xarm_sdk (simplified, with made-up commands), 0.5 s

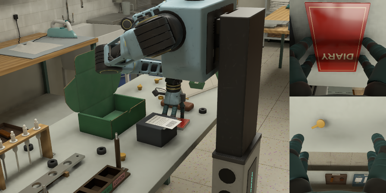R 551 -374 134, 0 0 -100, -4 100 0, 112, tips 19 -66 131, 19 66 131, -19 66 131, -19 -66 131. L 197 -131 16, 0 -1 -100, 8 -100 1, 83, tips 19 49 131, 19 -50 131, -19 -50 131, -19 49 131. Base. Camera -419 1114 662, 48 -80 -36, -86 -50 -4
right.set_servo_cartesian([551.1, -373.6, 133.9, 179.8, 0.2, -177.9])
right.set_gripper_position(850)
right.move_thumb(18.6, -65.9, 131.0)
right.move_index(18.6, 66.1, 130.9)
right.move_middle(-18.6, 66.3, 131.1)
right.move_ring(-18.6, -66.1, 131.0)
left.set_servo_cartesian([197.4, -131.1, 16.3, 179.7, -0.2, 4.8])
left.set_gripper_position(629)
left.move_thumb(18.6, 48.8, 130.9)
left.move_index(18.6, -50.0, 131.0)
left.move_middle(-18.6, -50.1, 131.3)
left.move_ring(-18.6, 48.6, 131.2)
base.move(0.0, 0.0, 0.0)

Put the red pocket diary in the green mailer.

right.set_servo_cartesian([551.0, -373.7, 133.9, 179.8, 0.3, -177.9])
right.move_thumb(18.6, -66.1, 130.9)
right.move_index(18.6, 66.0, 131.0)
right.move_middle(-18.6, 66.2, 131.2)
right.move_ring(-18.6, -65.9, 131.0)
left.set_servo_cartesian([198.0, -130.4, 39.6, 179.7, -0.2, 4.8])
left.set_gripper_position(487)
left.move_thumb(18.6, 28.3, 130.1)
left.move_index(18.6, -19.5, 129.1)
left.move_middle(-18.6, -20.5, 129.5)
left.move_ring(-18.6, 20.7, 129.4)
